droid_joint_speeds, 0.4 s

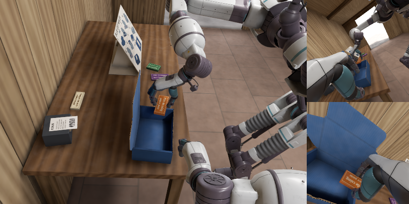R joints 123 18 -105 121 51 -96 118, 610 91 917, 5 -3 -100, 97 -22 5, 43, tips 22 25 153, 30 88 154, 6 89 154. L joints 94 92 -72 100 149 -71 -86, 543 467 993, 3 -37 -93, -16 91 -37, 54, tips 21 -21 154, 30 -95 155, 6 -95 155. Torso joints 413. Base. Camera 714 922 1673, -6 -74 -67, -100 2 7

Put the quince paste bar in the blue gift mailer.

[-0.08, -0.38, 0.11, -0.36, -0.05, 0.09, -0.27, 0.76, 0.000, 0.000, 0.000, 0.000, 0.000, 0.000, 0.000, 0.000, 0.000, 0.01, 0.00, 0.01, 0.01, 0.00, 0.00, 0.01, 0.55, 0.000, 0.000, 0.000, 0.000, 0.000, 0.000, 0.000, 0.000, 0.000, -0.004, 0.000, 0.000, 0.000]
